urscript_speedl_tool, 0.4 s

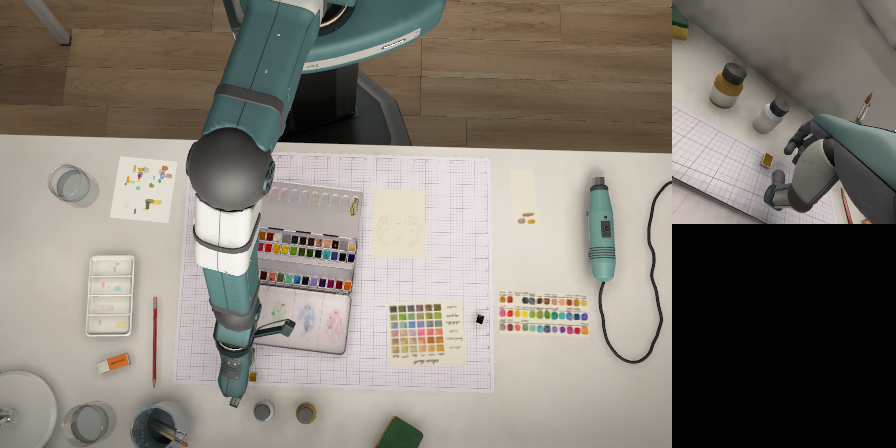R -171 1248 -55, 1 100 -1, -27 0 -96, 16, tips 17 25 107, 17 69 108, 6 44 74. Camera 2021, 0 98 19, 100 0 0

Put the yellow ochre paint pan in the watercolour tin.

speedl(in_tool([0.026, 0.006, 0.050, 0.00, 0.00, -0.03]), a=5)
rq_move(214)
set_thumb([0.000, 0.000, 0.000])
set_index([0.000, 0.000, 0.000])
set_middle([0.000, 0.000, 0.000])
